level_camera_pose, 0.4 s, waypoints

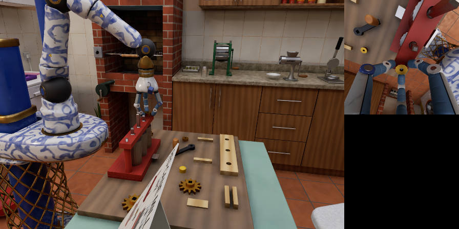R -97 322 890, 0 100 1, -97 0 26, 32, tips 0 -24 147, 21 12 146, -21 12 146. Base. Camera 496, 0 35 94, 100 -1 0
R476581472500600501403500526032t500500500i500500500m500500500 B500500500

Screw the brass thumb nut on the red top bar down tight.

R476581473501600501404500526027t500504500i497499500m503499500
